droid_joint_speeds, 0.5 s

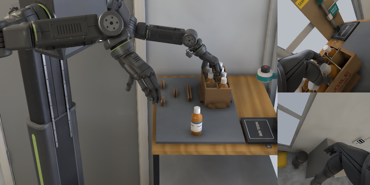R joints 118 58 -110 117 -107 68 -117, 524 -215 469, 0 0 -100, 100 0 0, 81, tips 13 -10 103, 18 89 104, 3 90 105, -11 90 102, -24 88 86. L joints -25 38 30 89 47 -45 -6, 351 572 129, 3 3 -100, -94 -34 -4, 34, tips 13 -16 104, 20 -62 105, 6 -63 105, -8 -34 50, -18 -34 44. Torso joints 913. Base. Camera 1107 -1042 1044, -51 70 -49, 82 57 -3

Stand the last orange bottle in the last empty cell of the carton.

[0.00, 0.00, 0.00, 0.00, 0.00, 0.00, 0.00, 0.00, 0.000, 0.000, 0.000, 0.000, 0.000, 0.000, 0.000, 0.000, 0.000, 0.000, 0.000, 0.000, 0.000, 0.000, 0.000, -0.04, 0.02, 0.06, 0.12, -0.01, -0.09, 0.07, 0.57, -0.001, -0.003, 0.000, 0.000, 0.000, 0.000, 0.000, 0.004, 0.000, 0.001, 0.001, 0.004, 0.002, -0.001, 0.005, 0.000, 0.000, 0.000, 0.000]
